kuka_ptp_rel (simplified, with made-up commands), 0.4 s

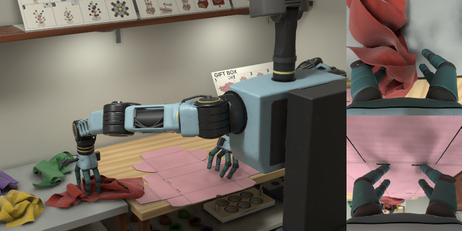R joints 88 37 -118 106 -89 40 66, 421 -46 24, 2 42 -91, -100 2 -1, 61, tips 19 -37 131, 19 40 131, -19 41 131, -19 -41 131. L joints 84 44 -112 50 -76 64 4, 583 410 24, 6 0 -100, 100 -1 6, 70, tips 19 43 131, 19 -43 131, -19 -43 131, -19 43 131. Torso joints 738. Base. Camera -972 952 827, 82 -47 -32, -51 -86 -3

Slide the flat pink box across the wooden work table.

R: PTP_REL {A1 -0.28, A2 -1.93, A3 0.35, A4 -0.41, A5 -1.01, A6 0.02, A7 2.22}
R: GRIP(82.4)
R: SET_thumb({thumb_x -1.5, thumb_y -2.7, thumb_z 0.2})
R: SET_index({index_x 0.0, index_y 1.3, index_z -1.1})
L: GRIP(69.2)
